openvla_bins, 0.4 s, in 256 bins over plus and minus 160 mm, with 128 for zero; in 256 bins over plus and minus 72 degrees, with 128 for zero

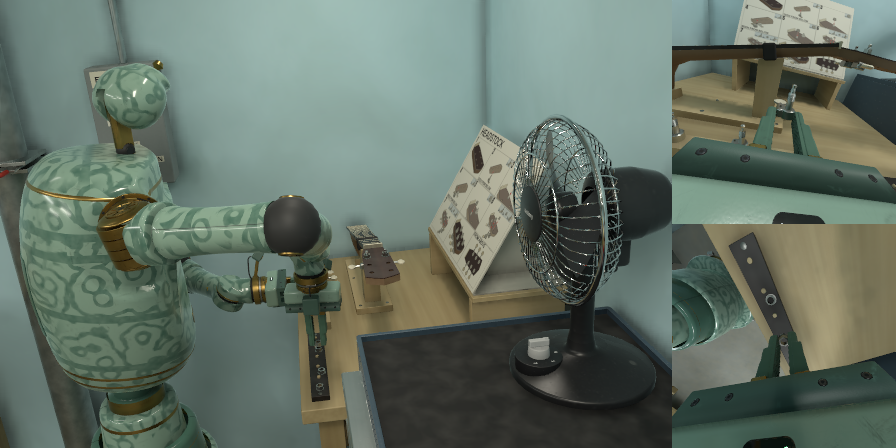R -38 239 1332, 9 94 33, 99 -6 -11, 12. L -46 142 1543, 99 -12 1, 5 33 -94, 23. Base. Camera 735, -9 -94 -33

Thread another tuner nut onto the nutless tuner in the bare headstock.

123 58 109 124 85 113 0 135 140 67 128 127 127 0 128 128 128
